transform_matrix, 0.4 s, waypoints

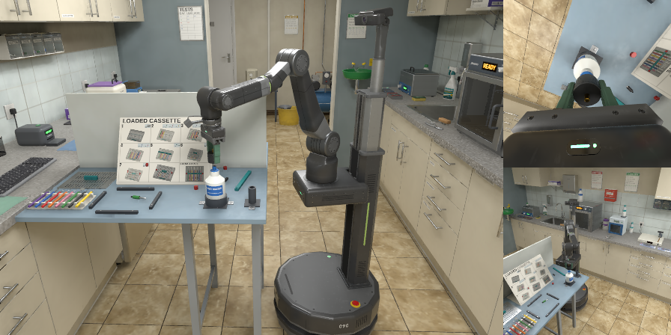R 568 275 1088, 0 0 -100, 38 -93 0, 44. Base. Camera 588 1570 1555, -11 -92 -37, -99 13 -2
matrix: 0.925 0.379 -0.002 0.568 0.379 -0.925 -0.001 0.275 -0.002 0.001 -1.000 1.088; gripper: 0.044
base: 0.000 0.000 0.000

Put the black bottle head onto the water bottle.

matrix: 0.925 0.380 -0.001 0.568 0.380 -0.925 -0.004 0.276 -0.003 0.003 -1.000 1.055; gripper: 0.034
